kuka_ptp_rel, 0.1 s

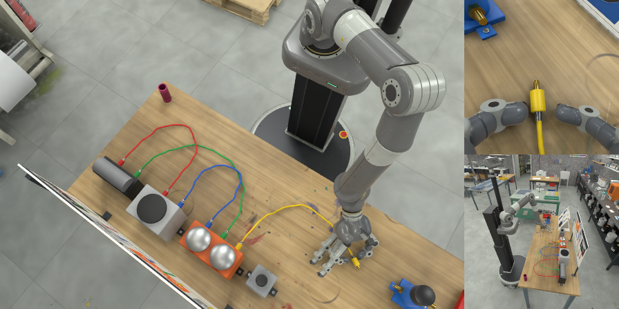R joints -53 63 -12 112 3 -42 110, 536 415 9, 50 45 -74, 74 -66 11, 29, tips 0 -27 157, 30 125 157, 0 25 160, -30 125 157. Torso joints 944. Base. Camera 827 229 1297, -29 -26 -92, -54 84 -7

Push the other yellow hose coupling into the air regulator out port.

GRIP(27.3)
SET_thumb({thumb_x 0.0, thumb_y 2.2, thumb_z 0.4})
SET_middle({middle_x 0.0, middle_y -2.0, middle_z 0.1})
